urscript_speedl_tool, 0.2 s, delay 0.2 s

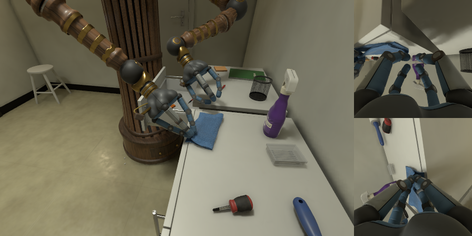R 38 384 450, 69 59 -42, 1 58 82, 0, tips 0 -5 181, 9 3 183, 1 14 181, -12 1 182. L 150 359 642, 56 60 -57, 21 56 80, 27, tips 0 24 179, 24 0 179, 0 -23 179, -23 0 179. Camera 1223, 0 59 81, 100 1 0

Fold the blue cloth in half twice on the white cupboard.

speedl(in_tool([0.000, 0.000, 0.000, 0.00, 0.00, 0.00]), a=5) # right
rq_move(255) # right
set_thumb([0.000, 0.000, 0.000]) # right
set_index([0.000, 0.000, 0.000]) # right
set_middle([0.000, 0.000, 0.000]) # right
set_ring([0.000, 0.000, 0.000]) # right
speedl(in_tool([-0.028, -0.065, -0.017, 0.26, 0.46, 0.42]), a=5) # left
rq_move(218) # left
set_thumb([0.000, 0.000, 0.000]) # left
set_index([0.000, 0.000, 0.000]) # left
set_middle([0.000, 0.000, 0.000]) # left
set_ring([0.000, 0.000, 0.000]) # left
